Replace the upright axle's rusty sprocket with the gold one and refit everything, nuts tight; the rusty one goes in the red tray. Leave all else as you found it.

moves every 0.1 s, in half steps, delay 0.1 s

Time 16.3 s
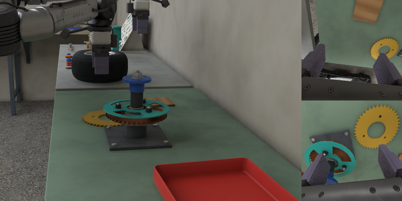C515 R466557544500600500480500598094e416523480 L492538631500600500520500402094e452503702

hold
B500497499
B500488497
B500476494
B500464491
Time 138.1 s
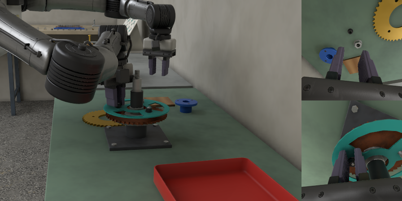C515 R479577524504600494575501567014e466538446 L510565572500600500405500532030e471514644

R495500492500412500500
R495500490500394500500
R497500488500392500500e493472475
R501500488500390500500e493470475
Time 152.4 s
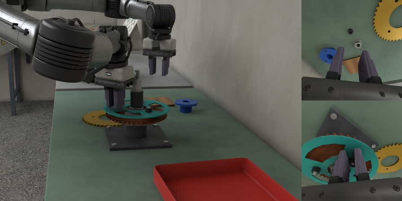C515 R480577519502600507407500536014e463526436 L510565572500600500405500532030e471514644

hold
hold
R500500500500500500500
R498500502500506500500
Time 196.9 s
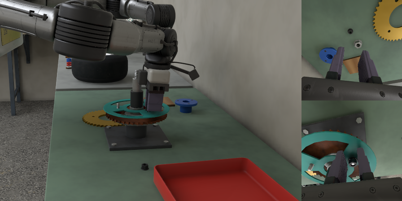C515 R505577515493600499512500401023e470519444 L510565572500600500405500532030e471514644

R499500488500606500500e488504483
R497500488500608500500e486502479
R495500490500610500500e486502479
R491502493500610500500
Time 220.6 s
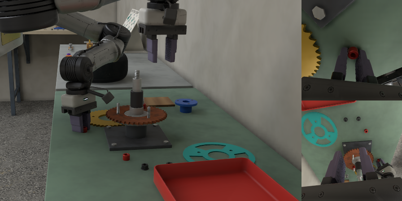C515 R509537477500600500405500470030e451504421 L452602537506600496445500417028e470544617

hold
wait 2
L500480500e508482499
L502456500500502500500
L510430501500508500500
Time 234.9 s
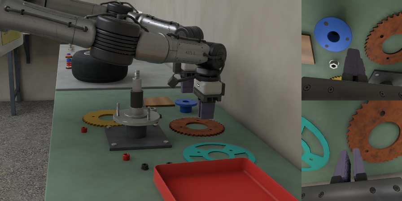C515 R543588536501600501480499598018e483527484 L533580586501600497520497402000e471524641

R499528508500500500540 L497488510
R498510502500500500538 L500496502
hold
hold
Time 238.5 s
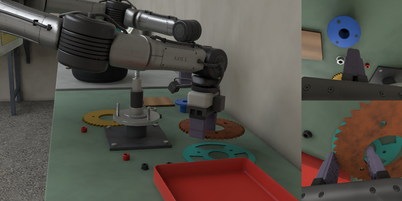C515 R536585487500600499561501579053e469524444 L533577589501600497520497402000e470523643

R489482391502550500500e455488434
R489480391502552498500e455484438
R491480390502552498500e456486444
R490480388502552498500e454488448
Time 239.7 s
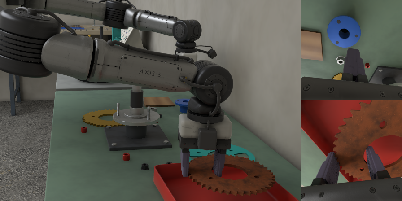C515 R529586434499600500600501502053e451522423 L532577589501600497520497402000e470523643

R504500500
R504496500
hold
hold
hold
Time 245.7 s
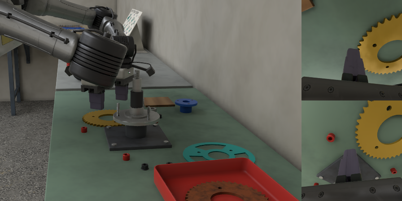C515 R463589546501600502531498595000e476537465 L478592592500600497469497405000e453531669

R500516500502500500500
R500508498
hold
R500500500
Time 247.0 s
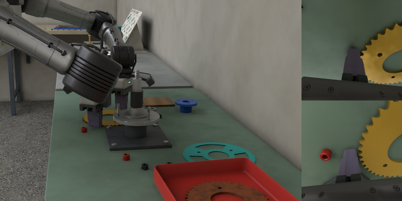C515 R462602544501600503532497595000e472543463 L478602592499600498469497405000e452536668

L500504498
R503500508 L497500492
R505500514 L495500486
R506500516e508496517 L494500484
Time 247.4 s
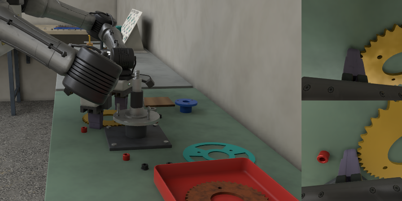C515 R463602545501600503531497595000e473544464 L478602590499600497469497405000e453537667

R503500514 L497500486
R503500514 L497500486
R503500514 L494500484e507498491
hold
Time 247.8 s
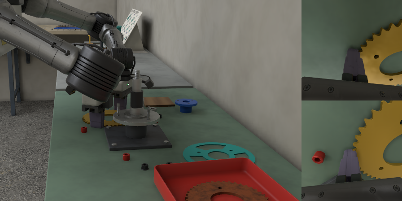C515 R463602547500600501532499595000e474543466 L477602589499600499469499405000e454537666

R503500512
hold
hold
R503490512 L494490484
R503478512 L494478484
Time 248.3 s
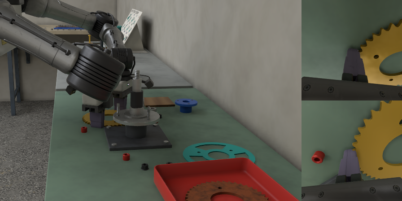C515 R463602547500600500532500595000e474543466 L477602589499600500469499405000e454536665

R503464512 L497464486
R507452513 L499456486
R508440515 L499442486
R505428514 L496430484
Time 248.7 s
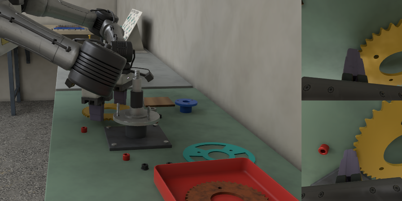C515 R463593546500600500531500595000e475539466 L477593589499600500469500405000e455532667

R505420512e517456504 L497422486
R505418514e517452506 L497420486e510458503
R505420514 L497420486e510454501
R505420512 L497420486
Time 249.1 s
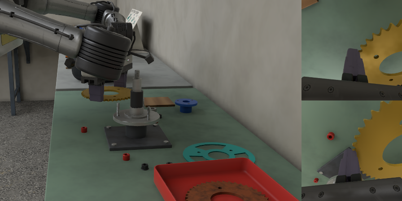C515 R463577547500600500531500595000e478530466 L477577589499600500469500405000e456523668

R507420509 L498422484
R511420505 L500422478
R516422496506498497500 L503422470494498501500
R521426488504496498500 L506428463494496501500
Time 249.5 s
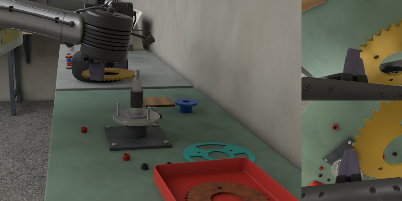C515 R464561545500600500531500595000e480520465 L478561588499600500469500405000e458515667

R528434477504494500500 L511436455494496501500
R535442470506494499500 L515444446494494501500
R538456462506492497500 L517456436494492501500
R542468455506492497500 L521468429494490501500
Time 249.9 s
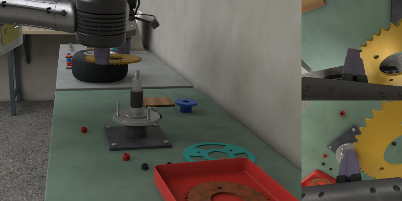C515 R470550536500600500526500597000e477513455 L482550579499600500474500403000e464509659

R543478451506490499500 L523478427494490501500
R545486451506490497500 L522486425494490501500e532488438
R545492451506490497500 L522492425494490499500
R545494451506490497500 L522494425494490499500
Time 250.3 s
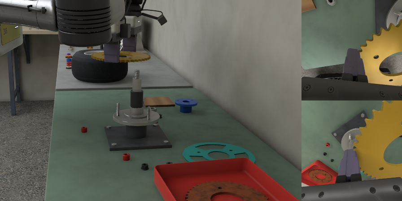C515 R479547522500600500518500598000e470512442 L487548567499600500482500402000e470507646

R543494451506490499500 L524494425494490501500
R543496451506490499500 L524496425494490501500
R543506453506490497500 L525504427494492499500
R538516458506490497500 L521514433494492499500
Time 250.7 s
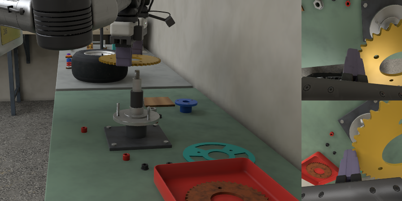C515 R488548509500600500511500599000e462512432 L493548554499600500489500401000e474508633

R529534471506492499500e477508474 L515532446494492499500
R520550484 L510548459
R510558499504496500500 L505558471
R503560508 L500560482
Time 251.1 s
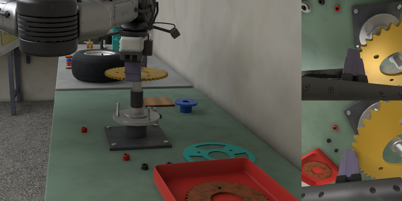C515 R492559502499600500507500600000e458516428 L495559547500600500493500400000e476514627

R501558512 L499558486e498532496
R501554514506500497500 L499552486e498526496
R501538514 L501536486
R499520512 L499520486
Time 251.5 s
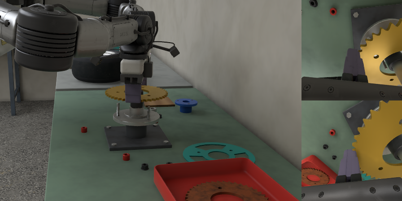C515 R492571502500600500507500600000e457521428 L495571547500600500493499400000e475520626

R501506512 L499508486
R501500514
hold
hold
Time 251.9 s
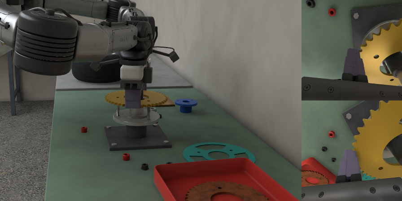C515 R492573502500600500508500600000e457522429 L495573547500600500493500400000e475521626

hold
R499500514 L501498486
R501504514506500499500 L503504486
R501508514 L501508486
R501508514 L499506486
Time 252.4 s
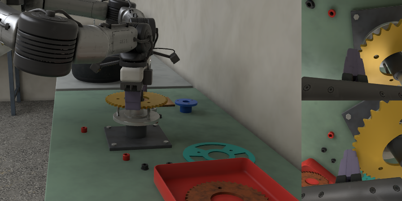C515 R492574502500600500508500600000e457523429 L496575547500600500493500400000e475522626

R501506514 L499504486
R501504514 L501504486
hold
hold
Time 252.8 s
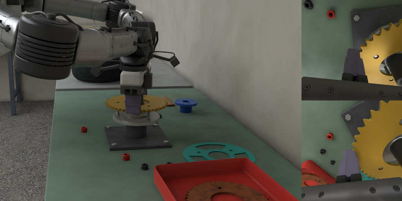C515 R492576502500600500508500600000e457524429 L496577547500600500493500400000e475523626

hold
R499508514 L499506486
R499520514 L499520486
R499528514 L499526486
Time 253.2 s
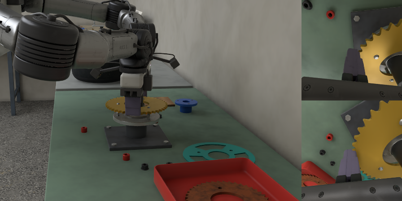C515 R492579502500600501508499600000e457525429 L496579547500600500492500400000e474524626

R501528514 L498526484
R499522514 L498520484
R499512514 L499512486
R501504514 L499504486
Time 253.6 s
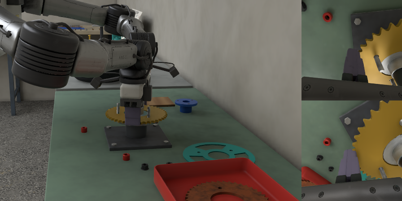C515 R492585502500600500508499600000e457528429 L496585547500600500493500400000e474527626

hold
hold
R500502504 L500502496
R499502494 L500502504
R499502488 L501502512
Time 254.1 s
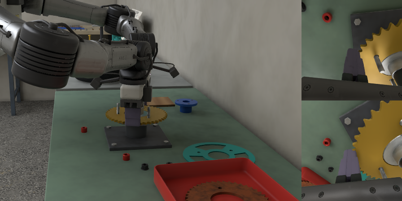C515 R492585502500600501507499600000e456528429 L496585548500600498492498400000e473528627

R499498488 L499498514
R497478492 L501478510e501482512
R500454496500498500500 L502458504e505470508
R505426493500490500500 L502448500
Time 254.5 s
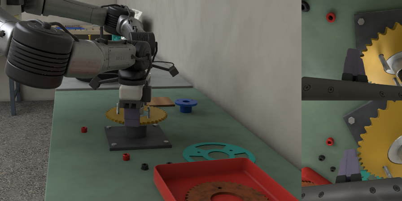C515 R492581500500600503507497600000e454525427 L496582550500600497492497400000e474525629

R509410489500476500500 L502450502500504500530
R516414478498450500500e499454490 L507474507500526500500
R523430469498424500500e497454490 L511498513500548498500
R527440465498410500500 L514510517502558498500
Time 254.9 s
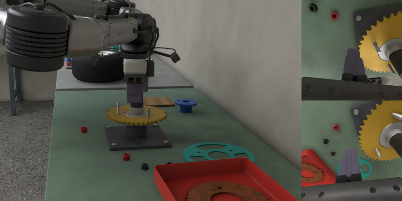C515 R495563496500600502479498598000e454516424 L497574551500600497479497402005e474521631

R528446461498404500500 L516512518502564498500
R530448461498402500500 L520518522500582498500
R530450461498400498500 L525524528498600496500e496502517
R530448461500400498500 L527526531498608496500e496496519
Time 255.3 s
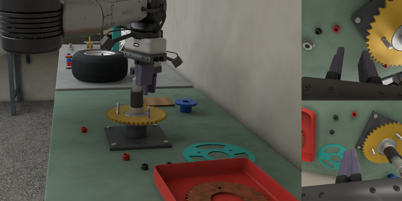C515 R501551488499600501419499559000e452511422 L501578555500600497429498429030e473521634

R530450461500402500500 L527526529498610496500
R528452463500410498500 L525526528498604496500
R523460469500422498500 L523528526496594498500
R514472478498446498500 L516540518496572500500
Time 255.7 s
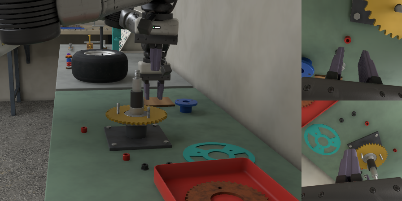C515 R507540479500600501400500492000e451507421 L507583562499600494400500501030e472523637

R509484489500468498500 L511550513498550498500
R505492493500484500500 L505546508500526498500
L500534502
R500500500500498500500 L500518500
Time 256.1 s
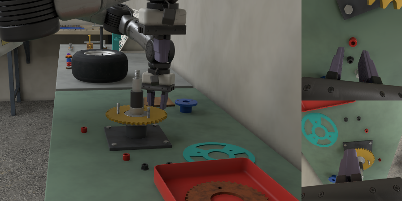C515 R509537477500600500405500470000e451507421 L509593564498600493405500532030e471528636

L500508500
hold
hold
hold
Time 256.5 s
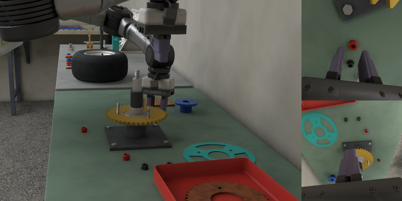C515 R509537477500600500405500470000e451507421 L509595564498600494405500532030e471529636

hold
hold
L502498498
Le502492498
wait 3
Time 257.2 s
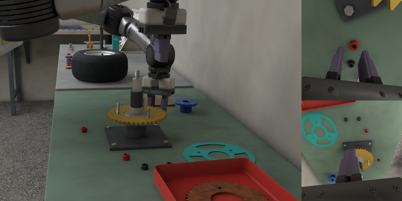C515 R509537477500600500405500470000e451507421 L509594564498600493405500532030e471528636

L498516502
L498530502
L496532500
L498526500
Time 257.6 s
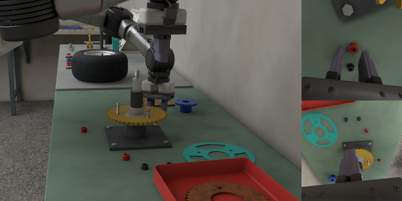C515 R509537477500600500405500470000e451507421 L509599564498600494405500532030e471531635

L500516500
hold
hold
L500498500500500500478
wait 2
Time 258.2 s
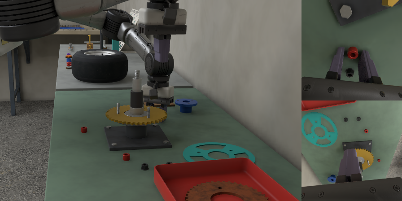C515 R509537477500600500405500470000e451507421 L509601564498600493405500532030e471532635

hold
hold
hold
L500498500
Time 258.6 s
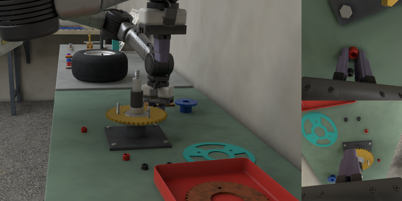C515 R509537477500600500405500470000e451507421 L509601564498600493405500532016e471532635

L500484500
L500464500
L499438494
L495418486e510452503
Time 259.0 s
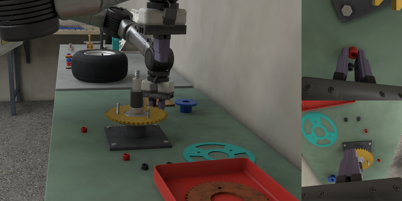C515 R509537477500600500405500470000e451507421 L508594564498600493405500532016e471528636

L489408471e513446493
Re500492500 L484410457e512452483
L478418440e514458464
L473426430
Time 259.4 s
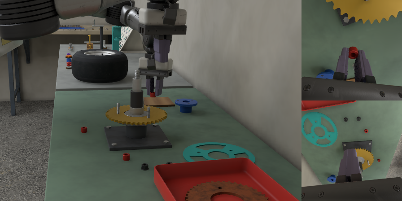C515 R509537477500600500405500470000e451506421 L505574555498600493405500532016e474517632

L473440432
L478456440
L483490453
L489522469
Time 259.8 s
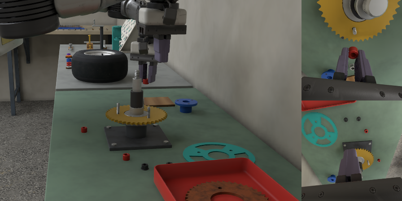C515 R509537477500600500405500470000e451506421 L500565542498600494405500532016e476513622

L492532485
L498526496
L500514502
L500506500
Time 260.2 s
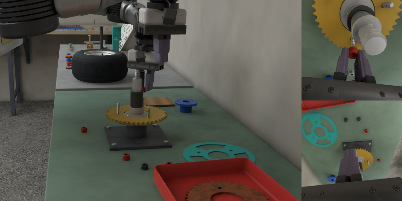C515 R509537477500600500405500470000e451506421 L499570540498600494405500532016e476516621

hold
hold
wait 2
L500504500
L500510500
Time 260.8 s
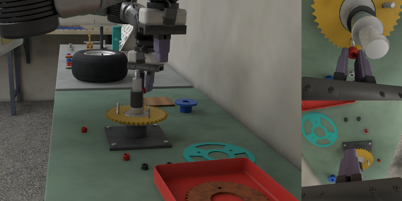C515 R509537477500600500405500470000e451506421 L499571540498600494405500532016e476517620

L500512500
L500512500
L500512500
L500510500
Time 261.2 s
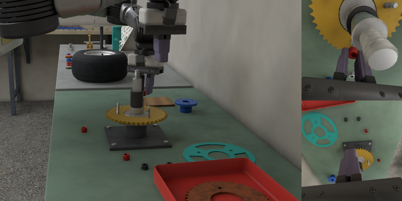C515 R509537477500600500405500470000e451506421 L499573540498600494405500532016e476518620

L500510502
L500512502
L500512500
L500512500
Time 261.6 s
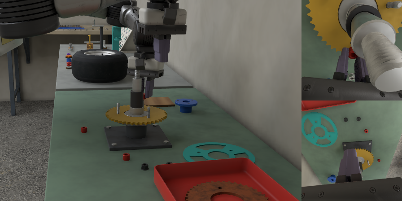C515 R509537477500600500405500470000e451506421 L499576540498600493405500532016e476520620

L500512500e500498500
L500510500
L502510500
L500512500
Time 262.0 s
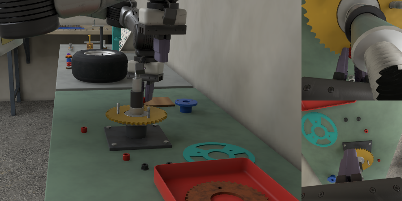C515 R509537477500600500405500470000e451506421 L499578540498600494405500532016e476520620

L500512500
L500510500
L500510500
L500512500
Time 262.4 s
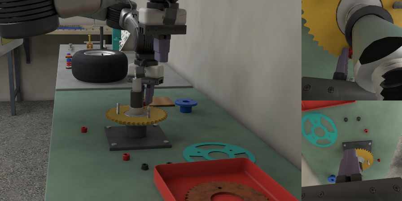C515 R509537477500600500405500470000e451506421 L499581540498600493405500532016e476521620

L500510500
L500506500
hold
hold
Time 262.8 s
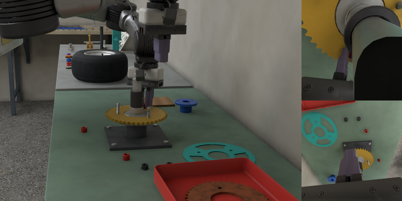C515 R509537477500600500405500470000e451506421 L499582540498600493405500532016e475522620

L500502500500500500514
hold
hold
hold
hold
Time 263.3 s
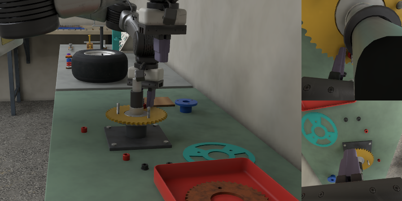C515 R509537477500600500405500470000e451506421 L499583540498600494405500532030e475522619

hold
L500494500
L500478500
L500460500
L500436500
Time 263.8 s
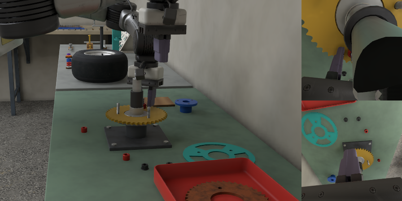C515 R509537477500600500405500470000e451506421 L499579540498600493405500532030e476520620

L492426499500494500500
L464450498500470500500
L433482495500446500500e499484514
L419510494500436502500
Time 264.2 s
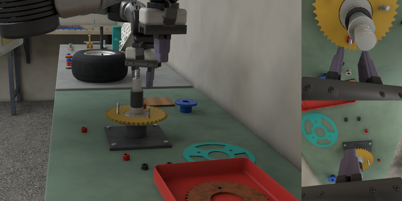C515 R509537477500600500405500470000e451506421 L494567539499600493401500517030e476514622

L417524495500432502500
L415532493500430500500
L415532493500430500500
L415532493500430500500
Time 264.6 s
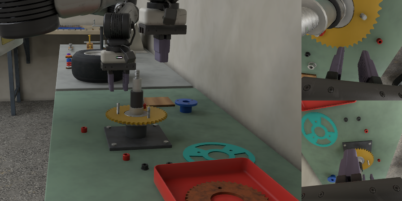C515 R509537477500600500405500470000e451506421 L475572538503600494406500466030e476519622

L417532495500430500500
L423540494498436500500e496540478
L435552497498446502500e492546477
L458564498500464502500
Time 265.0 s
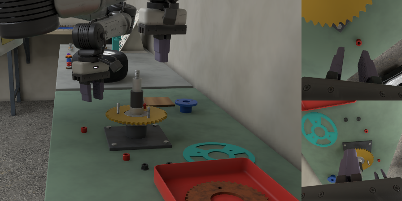C515 R509537477500600500405500470000e451506421 L457581537506600495434500425030e475528618

L478568498500480500500
L490554499
L498532500
L502514500
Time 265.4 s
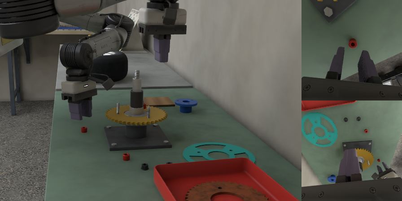C515 R509537477500600500405500470000e451506421 L452593537506600496444500417030e472536616

L502504500
hold
hold
L498516500
